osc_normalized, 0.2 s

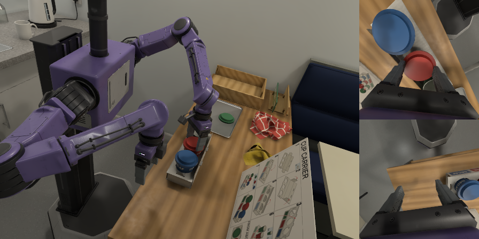R 348 -296 163, 0 0 -100, 13 99 0, 82. L 465 -39 108, 1 0 -100, -61 79 -1, 71. Base. Camera 473 -804 739, -9 81 -58, 96 22 15

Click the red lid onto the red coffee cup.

[0.000, 0.000, 0.000, 0.000, 0.000, 0.000, -0.74, 0.000, 0.000, -0.002, 0.000, 0.000, 0.000, -0.41, 0.000, 0.000, 0.000]
